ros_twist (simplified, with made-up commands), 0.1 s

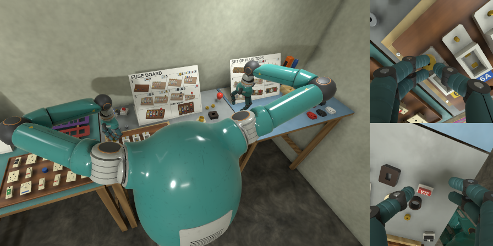R 304 -446 173, 1 0 -100, -93 -38 -1, 47, tips 0 -33 145, 12 32 147, -12 32 147. L 365 239 76, 1 0 -100, -68 -74 -1, 4, tips 0 11 145, 12 -10 147, -12 -11 147. Base. Camera -331 162 856, 63 -28 -72, -35 -93 6

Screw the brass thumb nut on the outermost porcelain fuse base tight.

right_twist: {linear: {x: 0.000, y: 0.000, z: 0.000}, angular: {x: 0.00, y: 0.00, z: 0.00}}
right_gripper: {position: 0.048}
right_thumb: {thumb_x: 0.000, thumb_y: 0.000, thumb_z: 0.000}
right_index: {index_x: 0.000, index_y: 0.000, index_z: 0.000}
right_middle: {middle_x: 0.000, middle_y: 0.000, middle_z: 0.000}
left_twist: {linear: {x: 0.010, y: -0.010, z: -0.003}, angular: {x: 0.00, y: 0.01, z: 2.12}}
left_gripper: {position: 0.004}
left_thumb: {thumb_x: 0.000, thumb_y: 0.000, thumb_z: 0.000}
left_index: {index_x: 0.000, index_y: 0.000, index_z: 0.000}
left_middle: {middle_x: 0.000, middle_y: 0.000, middle_z: 0.000}
cmd_vel: {linear: {x: 0.000, y: 0.000}, angular: {z: 0.00}}
